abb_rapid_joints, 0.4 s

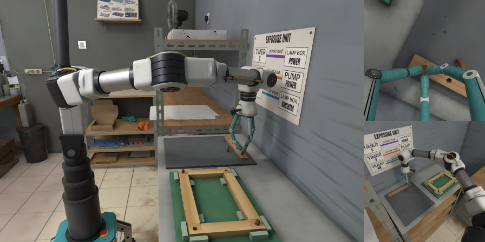R joints 111 38 -118 57 -70 83 114, 699 -298 919, 0 0 -100, 16 99 0, 6, tips 0 -10 199, 8 4 199, -7 5 199. Torso joints 285. Base. Camera 229 -1053 1307, 25 92 -30, 96 -26 1
MoveAbsJ [111.4,37.8,-117.9,56.5,-69.7,82.6,113.6], vmax, fine, tool0;
g_MoveTo 5.6;
Set_thumb [0.0,-10.2,198.8];
Set_index [7.5,4.4,198.7];
Set_middle [-7.3,4.7,198.7];
Set_torso [285.5];
Set_base [0.0,0.0,0.0];

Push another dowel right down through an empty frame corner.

MoveAbsJ [119.5,47.8,-119.2,67.4,-71.2,86.5,114.2], vmax, fine, tool0;
g_MoveTo 0.0;
Set_thumb [0.0,-3.3,196.6];
Set_index [-1.0,-0.7,195.5];
Set_middle [1.2,-0.4,195.5];
Set_base [0.1,-0.1,0.0];
